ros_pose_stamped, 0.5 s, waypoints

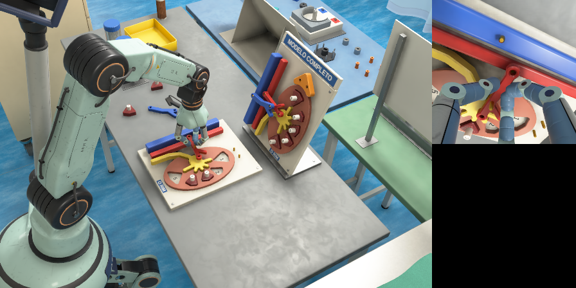R 331 225 50, -2 -3 -100, 98 18 -2, 6, tips 0 -14 145, 5 8 142, -5 8 142. Base. Camera 194 -767 1104, 14 67 -73, 98 -20 0
pose: {position: {x: 0.3312, y: 0.2249, z: 0.0504}, orientation: {x: 0.641, y: 0.768, z: -0.017, w: 0.001}}
gripper: {position: 0.0063}
thumb: {thumb_x: 0.0000, thumb_y: -0.0139, thumb_z: 0.1452}
index: {index_x: 0.0052, index_y: 0.0083, index_z: 0.1421}
middle: {middle_x: -0.0052, middle_y: 0.0083, middle_z: 0.1423}
base: {forward: 0.0000, left: 0.0000, turn_left: 0.000}

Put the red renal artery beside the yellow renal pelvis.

pose: {position: {x: 0.3312, y: 0.2249, z: 0.0464}, orientation: {x: 0.641, y: 0.768, z: -0.017, w: 0.001}}
gripper: {position: 0.0105}
thumb: {thumb_x: 0.0000, thumb_y: -0.0175, thumb_z: 0.1453}
index: {index_x: 0.0083, index_y: 0.0104, index_z: 0.1422}
middle: {middle_x: -0.0083, middle_y: 0.0104, middle_z: 0.1425}
base: {forward: -0.0001, left: 0.0000, turn_left: 0.000}
